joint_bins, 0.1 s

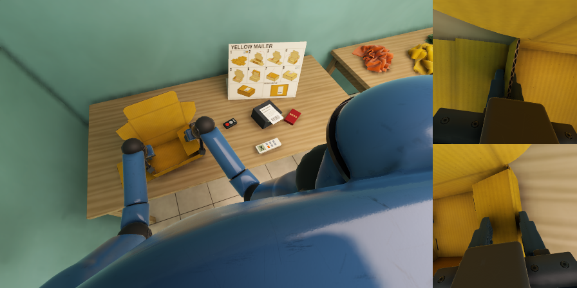R joints -11 3 103 6 -79 10, 542 -104 84, 44 19 -88, 6 -98 -18, 43. L joints -11 12 83 -3 -80 10, 562 130 19, 27 0 -96, -2 -100 0, 7. Torso joints 724. Base. Camera 87 -27 831, 43 -20 -88, -42 -91 0

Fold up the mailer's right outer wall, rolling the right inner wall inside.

128 128 128 128 128 128 115 128 128 128 128 128 128 0 128 128 128 128
